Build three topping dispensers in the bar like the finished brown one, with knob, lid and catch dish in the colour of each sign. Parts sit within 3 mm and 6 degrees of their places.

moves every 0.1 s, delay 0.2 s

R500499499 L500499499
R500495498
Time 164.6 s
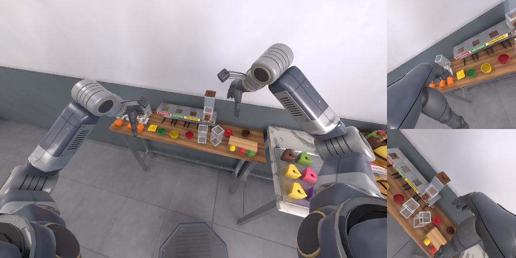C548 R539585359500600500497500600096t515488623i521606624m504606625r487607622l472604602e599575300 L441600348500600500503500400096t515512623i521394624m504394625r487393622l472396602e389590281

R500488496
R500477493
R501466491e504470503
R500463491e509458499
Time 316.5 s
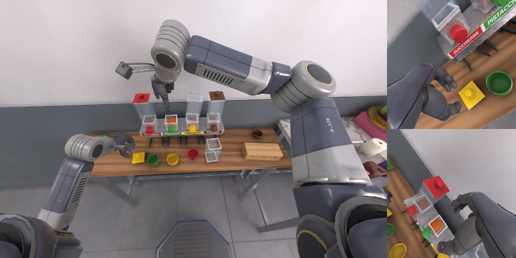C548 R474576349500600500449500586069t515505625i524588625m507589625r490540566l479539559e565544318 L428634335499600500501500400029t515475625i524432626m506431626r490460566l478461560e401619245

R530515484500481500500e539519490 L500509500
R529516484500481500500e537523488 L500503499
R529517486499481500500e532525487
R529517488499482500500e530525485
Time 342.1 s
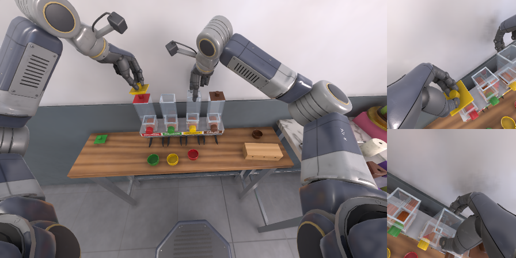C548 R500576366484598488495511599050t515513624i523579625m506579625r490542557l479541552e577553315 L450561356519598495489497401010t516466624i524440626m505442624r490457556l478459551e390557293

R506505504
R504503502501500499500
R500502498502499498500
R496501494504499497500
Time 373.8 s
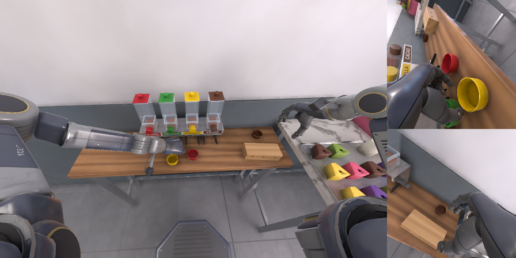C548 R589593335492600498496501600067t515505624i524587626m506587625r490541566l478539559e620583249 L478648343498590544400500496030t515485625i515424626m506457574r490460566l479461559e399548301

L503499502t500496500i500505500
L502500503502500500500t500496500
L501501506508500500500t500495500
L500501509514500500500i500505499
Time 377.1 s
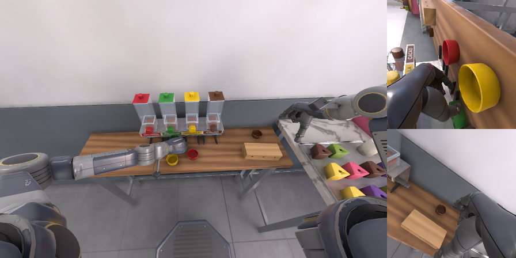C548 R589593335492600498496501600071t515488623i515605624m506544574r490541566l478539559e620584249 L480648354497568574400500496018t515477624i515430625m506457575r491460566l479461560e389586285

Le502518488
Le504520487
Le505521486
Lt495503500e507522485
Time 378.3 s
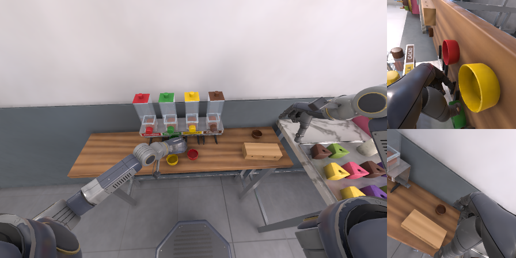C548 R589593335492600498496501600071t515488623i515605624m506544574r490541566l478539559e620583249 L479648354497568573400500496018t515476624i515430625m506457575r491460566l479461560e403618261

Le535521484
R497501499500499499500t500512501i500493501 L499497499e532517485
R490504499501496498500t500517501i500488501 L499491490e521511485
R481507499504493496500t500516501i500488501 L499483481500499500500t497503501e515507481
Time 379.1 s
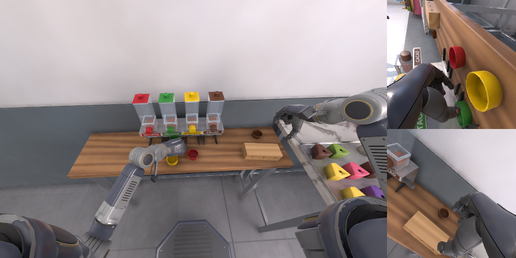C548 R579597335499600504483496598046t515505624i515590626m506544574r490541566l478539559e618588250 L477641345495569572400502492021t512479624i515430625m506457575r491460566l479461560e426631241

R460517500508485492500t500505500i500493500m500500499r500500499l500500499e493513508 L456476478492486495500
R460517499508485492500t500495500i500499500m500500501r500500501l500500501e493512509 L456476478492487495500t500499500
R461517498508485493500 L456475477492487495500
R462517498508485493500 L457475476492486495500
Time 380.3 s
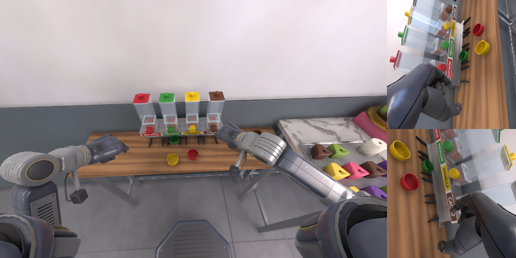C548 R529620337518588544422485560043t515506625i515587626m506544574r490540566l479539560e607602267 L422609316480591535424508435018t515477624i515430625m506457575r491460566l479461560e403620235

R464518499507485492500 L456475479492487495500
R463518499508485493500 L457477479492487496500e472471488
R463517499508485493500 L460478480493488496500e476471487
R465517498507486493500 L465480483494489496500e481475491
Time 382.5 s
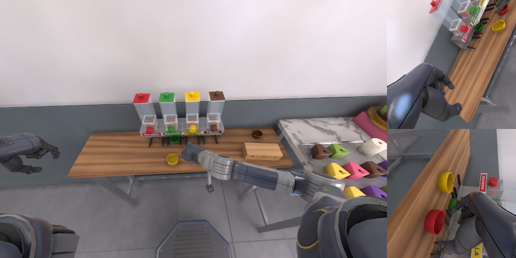C548 R498642338510569571401500513044t515506625i515587626m506544574r490540566l479539560e595606282 L388591300484598508453500411018t515477624i515430625m506457575r491460566l479461560e384600228

R500511499
R501509499
R501505499 L501499499
R501502499
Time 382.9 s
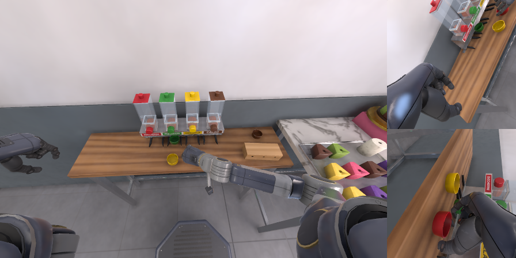C548 R498646338510569571401500514044t515506625i515587626m506544574r490540566l479539560e594608280 L388591300484598508453500411018t515477624i515430625m506457575r491460566l479461560e384600228

hold
hold
R501501499t500503500i500498500
Rt500504500
R500501499t500504500i500498500
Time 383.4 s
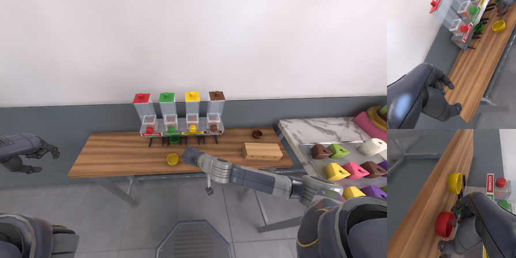C548 R498647338510569571401500513043t515506625i515587626m506544574r490540566l479539560e594609279 L388590299484598508453500411018t515477624i515430625m506457575r491460566l479461560e384600228

R500501500t500504500i500497500
Rt500504500
R501500499i500497500
R501501499t500503500i500497500
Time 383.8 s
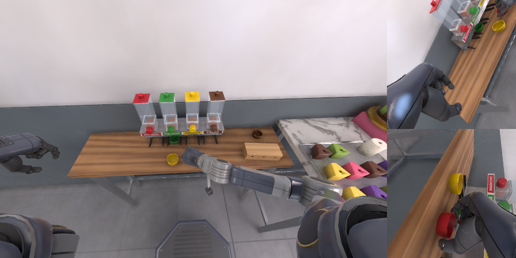C548 R498648338510569571401500514037t515511625i515583626m506544574r490540566l479539560e594609279 L388590299484598508453500412018t515477624i515430625m506457575r491460566l479461560e384600228

Rt500503500i500496500
Rt500503500
R501497499
R500488499t501510499i501490499m500500498r500500498l500500498
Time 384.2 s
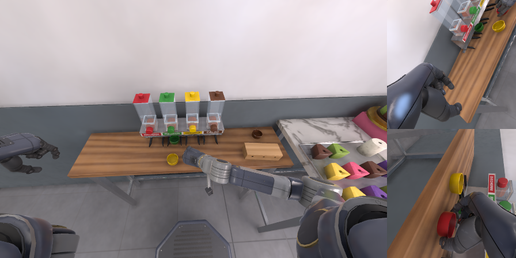C548 R498648338510569571401500514033t515514625i515581626m506544574r490540566l479539560e594609279 L388590300484598508453500411018t515477624i515430625m506457575r491460566l479461560e384600229

R496480499500499500500t502518497i502482497m500500497r500500497e499490514
R483479500500498500500t502520496i502480496m500500497l501500497e489492522
R469481502500497500500t501521496i501479496m500500497r500500497
R457485502500496500500t501521496m500500497r500500497l501500498
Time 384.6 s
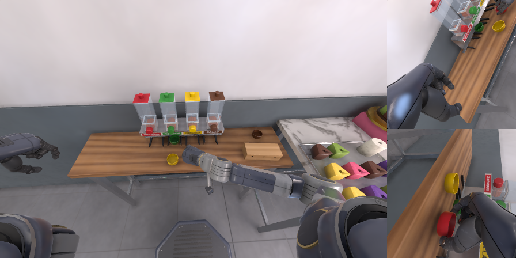C548 R496643338509569571401500512030t515516624i516579626m506544572r490540564l479539558e592606285 L388591300484598508453500412018t515477624i515430625m506457575r491460566l479461560e384600229

R450487502500495500500i502479496m500500497l500500498
R448490502500495500500m500500497r500500497l500500498
R448494502501495501500e455494526
R449498502501495501500m500500497r499500497l500501498e455492522
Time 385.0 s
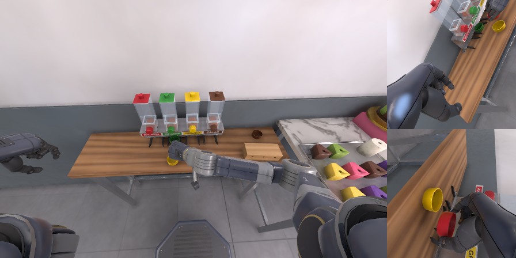C548 R477637339505570571400501506030t515516624i515579625m506544568r491540561l479540555e575606298 L388591299484598508453500411018t515477624i515430625m506457575r491460566l479461560e384600228

R451501503500495501500e457492517
R460504504500496501500m500500497r500501498l500501498e465494511
R471508505501497501500e475496506
R485513506501498501500
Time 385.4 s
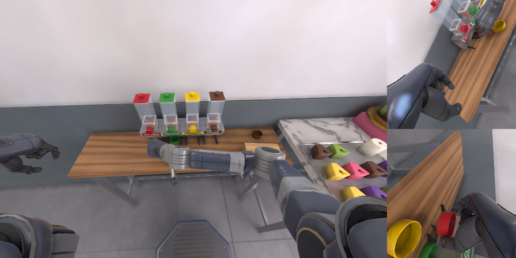C548 R455636341500570571400501500030t515516624i515579625m506544565r490540558l479541553e557603306 L388591299484598508453500411018t515477624i515430625m506457575r491460566l479461560e384600228

R496515506m500501499r499501499l500501499
R501510503500499500500
hold
R501500499r500502499
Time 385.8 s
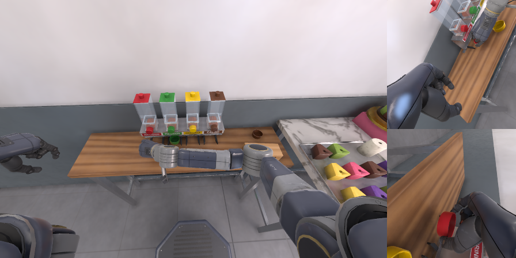C548 R448642344498570572400500497031t515516624i515579625m506545563r490541557l478541552e553603306 L388590299484598508453500411018t515477624i515430625m506457575r491460566l479461560e384600228

R501500499
R501501500
R502505502
R502510504500501499500
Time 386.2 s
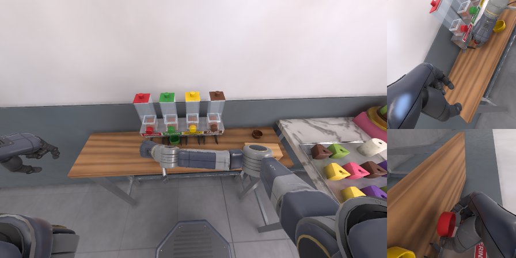C548 R448643344498570572400500497031t515516624i515579625m506545563r490543556l478542551e553603306 L388590299484598508453500412018t515477624i515430625m506457575r491460566l479461560e384600228

R501511505
R501510506
R501506508
R501502509
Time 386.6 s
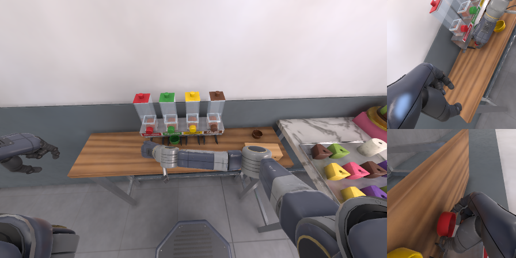C548 R449647347500570572400501498031t515516624i515579625m506545563r490543556l478542551e552604305 L388590299484598508453500411018t515477624i515430625m506457575r491460566l479461560e384600228

R500500508
R500500506t501516498i501484498
R501500503500499501500t500505500i500495500
R501500501501498502500t500499500i500501500
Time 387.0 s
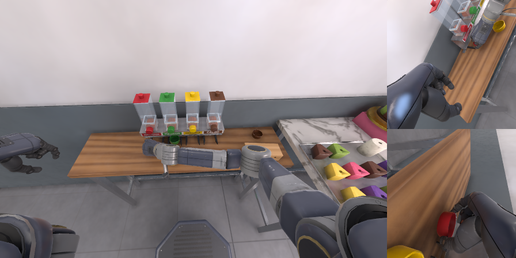C548 R449648350499570571400501498031t515515624i515579626m506545563r490543556l478542551e552603306 L388590299484598508453500411018t515477624i515430625m506457575r491460566l479461560e384600228

R501499500t500498500i500502500
R501498499500500500500t500497500i500503500
R501498499498500500500t500496500i500504500
R500498497495500500500t500494500i500507500m500499505r500498504l501498502
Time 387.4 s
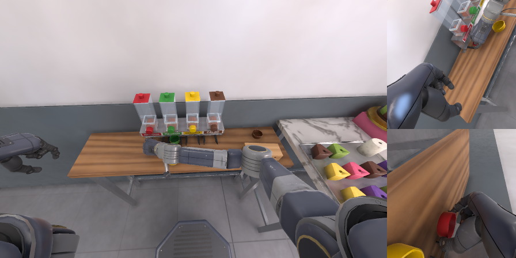C548 R449648351497570572400500496035t515513625i515581626m506545563r490543556l478542551e553603306 L388590299484598508453500411018t515477624i515430625m506457575r491460566l479461560e384600228

R500498493490500499500i500504500m500499506l500499503
R498497488485500499500m500500506r500498507l500498506
R494497486483500499500m500500506r500500504l500500504
R489497485484500500500m500500505r500500502l500500502e487484509
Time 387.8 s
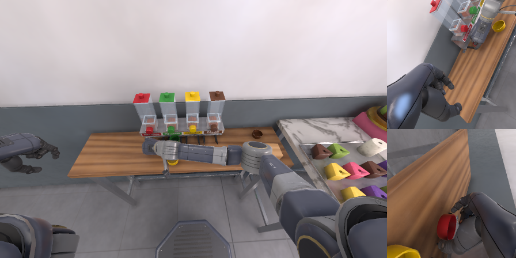C548 R448648348498579561400500496043t515507625i515587626m506544568r490541560l478540555e552599309 L388590299484598508453500411018t515477624i515430625m506457575r491460566l479461560e384600228

R486497486487500500500m500500504r500500502l501500502
R484498488492500500500m500500502
R485499494r500500502
R488500500501500500500r500500502l500500501
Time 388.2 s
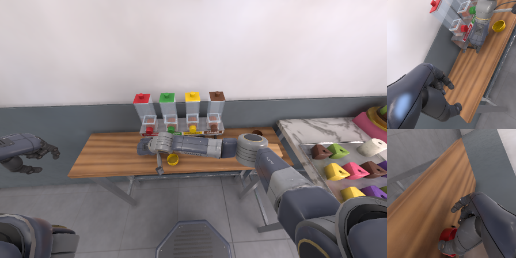C548 R442648342498589545400500496043t515507624i515587626m506544574r490541564l479540558e545595311 L388591299484598508453500412018t515477624i515430625m506457575r491460566l479461560e385600228

R493500506508500500500
R497501510514500501500r500499501l500499501
R500502512516500501500
R501501512516500501500
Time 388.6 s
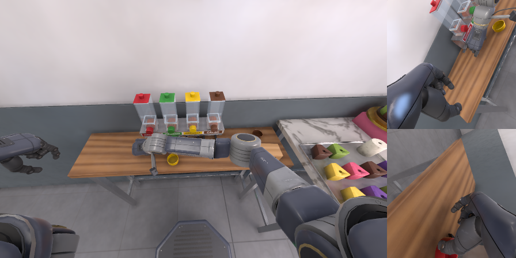C548 R438648345498584554400500496043t515507624i515587626m506544574r490541566l478539559e542595310 L388591299484598508453500411018t515477624i515430625m506457575r491460566l479461560e385600228

R500500511514500501500
R500501509512500501500
R500500507509500501500
R501500505505500501500
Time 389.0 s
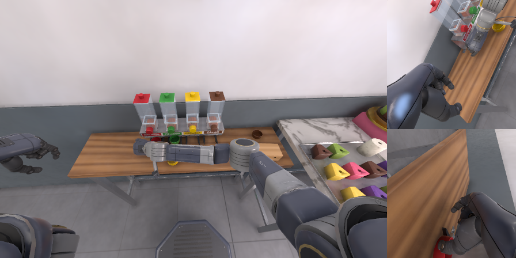C548 R438648351498571570400500496043t515507624i515587626m506544574r490540566l478539560e542599308 L388591299484598508453500412018t515477624i515430625m506457575r491460566l479461560e385600228

R501499502502500500500
R502499501501500500500
hold
hold
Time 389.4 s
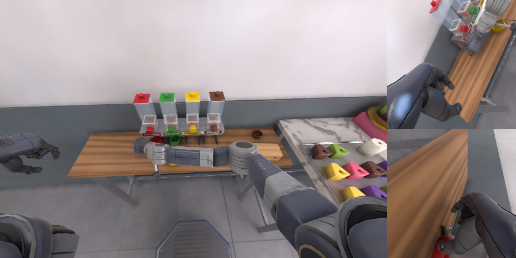C548 R438648352497568574400500496044t516506625i515587626m506544574r490540566l478539560e541600307 L388591299484598508453500411018t515477624i515430625m506457575r491460566l479461560e385600228

R501494492
R502487484t498500500e503497503
R504480475500500500500
R509477471500502500500
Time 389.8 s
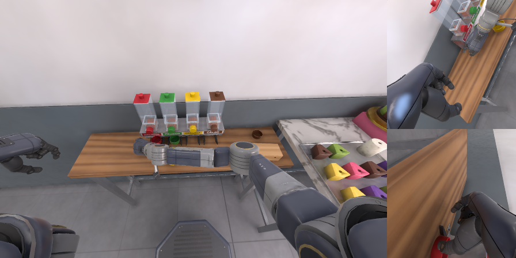C548 R438646349497568574400500496043t515507624i515587626m506544574r490540566l478539560e542600307 L388591299484598508453500412018t515477624i515430625m506457575r491460566l479461560e385600228

R521479474499504500500i500501500
R533484480499504500500
R543488485499505500500e532507495
R547490487499506499500e535507492
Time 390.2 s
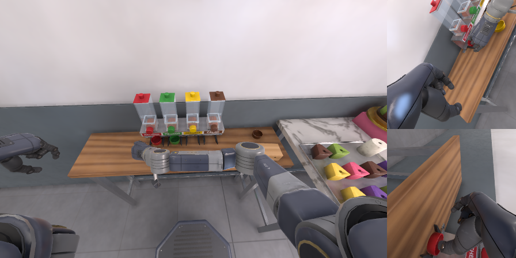C548 R446637338500568573400499500044t515506625i515587626m506544574r490540566l478539560e550602307 L388591299484598508453500411018t515477624i515430625m506457575r491460566l479461560e385600228

R548494488499507499500e535509488
R545499489499506500500e534510485
R536505491499505500500e528509486
R526510494500504499500
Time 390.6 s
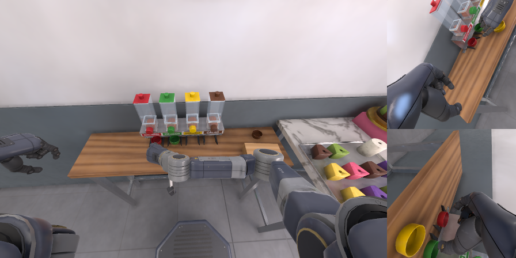C548 R466634333506569572400499509044t515506625i515588626m506544574r490540566l478539560e566606301 L388591299484598508453500412018t515477624i515430625m506457575r491460566l479461560e384600228

R514514497500503499500
R505516498
R502511499
hold
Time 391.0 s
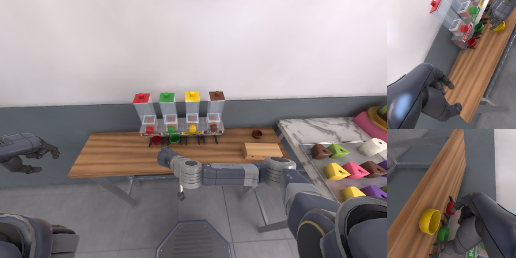C548 R473640331510569571401500513044t515506625i515588626m506544574r490540566l478539560e571610296 L388590299484598508453500411018t515477624i515430625m506457575r491460566l479461560e384600228

hold
hold
R501504499
R500509499
R500512499
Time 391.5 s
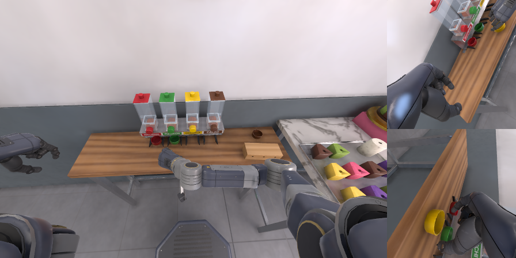C548 R473641331510569571401500513044t515506625i515588626m506544574r490540566l478539560e572610296 L388590299484598508453500411018t515477624i515430625m506457575r491460566l479461560e384600228

R501512499
R501509499
R501505500
hold
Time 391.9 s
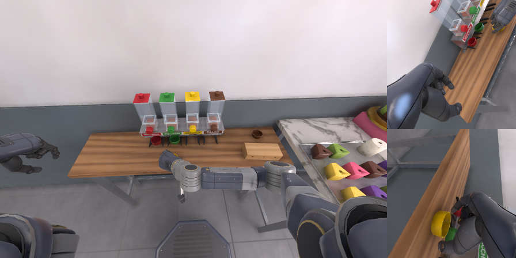C548 R473646331510569571401500514044t515506625i515588626m506544574r490540566l478539560e572612294 L388590299484598508453500412018t515477624i515430625m506457575r491460566l479461560e384600228

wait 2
R501500499t500504500i500497500
R501501499
Ri500497500
R501501499t500503500i500496500
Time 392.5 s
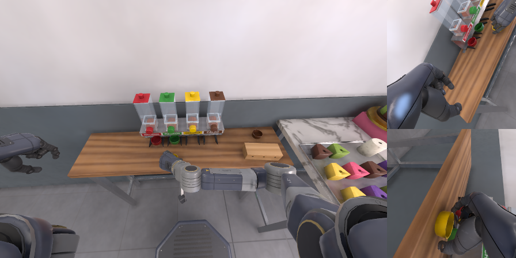C548 R473647331510569571401500513041t515508625i515586626m506544574r490540566l478539560e572612293 L388590299484598508453500411018t515477624i515430625m506457575r491460566l479461560e384600228

R501501499t500503500
R501501499t500503500i500496500
R501501499t501503500i500496500
Rt501503500i500495500
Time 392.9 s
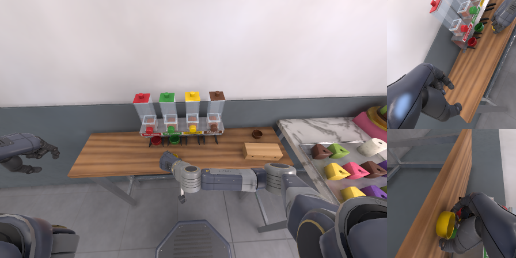C548 R473648331510569571401500514036t515512625i515582626m506544574r490540566l478539560e572612293 L388590299484598508453500411018t515477624i515430625m506457575r491460566l479461560e384600228

Ri500497500
R501498499t501510499i501490499m500500498r500501498l501501498
R501490499t501518497i502482497m500500497r500500497
R503482500500499500500t501520497i502480496m500500497r500500497l501500497
R511479504500498500500t501522496i502478496m500500497r500500497l501500497
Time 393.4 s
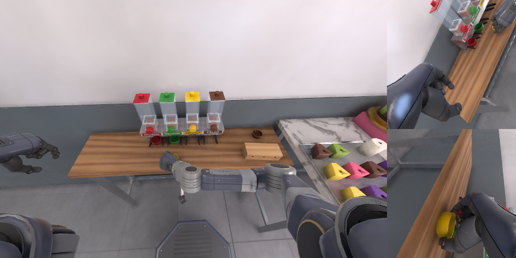C548 R473648331510569571401500514033t515514624i515579626m506544573r490540565l479539559e572612294 L388590299484598508453500411018t515477624i515430625m506457575r491460566l479461560e384600228

R521478509500496500500i502479496m500500497r500500497e524480508
R531481513500495500500m500500497r500500497l500500498e537473505
R539485517500494500500m500500497r500500497l500500498
R540492518500494500500
